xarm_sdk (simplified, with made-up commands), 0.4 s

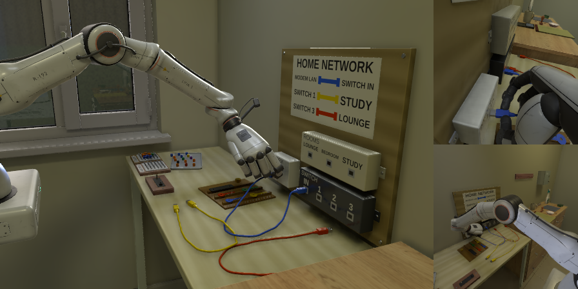R 845 1 66, 43 -6 -90, -13 -99 1, 0, tips 22 51 154, 33 80 157, 9 64 89, -14 61 79, -31 59 72. Base. Camera 262 -917 462, 38 89 -26, 92 -40 0
arm.set_servo_cartesian([845.5, 1.0, 66.3, 179.5, -25.9, -7.4])
arm.set_gripper_position(0)
arm.move_thumb(22.0, 51.0, 154.1)
arm.move_index(32.6, 79.6, 156.8)
arm.move_middle(9.0, 64.0, 89.1)
arm.move_ring(-14.1, 61.1, 79.5)
arm.move_little(-31.2, 59.4, 72.1)
base.move(0.0, 0.0, 0.0)

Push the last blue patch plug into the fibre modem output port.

arm.set_servo_cartesian([850.9, 5.5, 66.3, 179.3, -26.3, -7.5])
arm.move_thumb(26.4, 67.1, 146.2)
arm.move_index(28.8, 63.8, 147.8)
arm.move_middle(9.1, 63.9, 89.5)
arm.move_ring(-14.3, 61.5, 79.1)
arm.move_little(-30.5, 59.0, 72.1)
base.move(0.1, 0.0, 0.0)
